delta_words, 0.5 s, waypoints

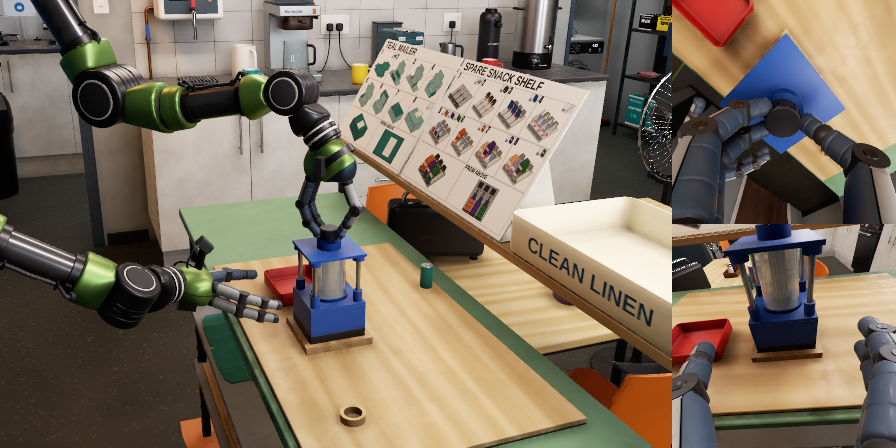R -123 528 1070, 90 27 33, 35 0 -94, 126, tips 0 -75 146, 12 74 147, -12 74 147. L -6 429 1114, 0 100 0, 89 0 -45, 23, tips 0 21 144, 12 -19 146, -12 -18 146. Base. Camera 644, 0 35 94, 100 -1 0

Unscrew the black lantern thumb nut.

R right 0 tipaway 0t500500500i500500500m500500500 L left 1 away 1 cw 41 open 9t500505500i500496500m500496500
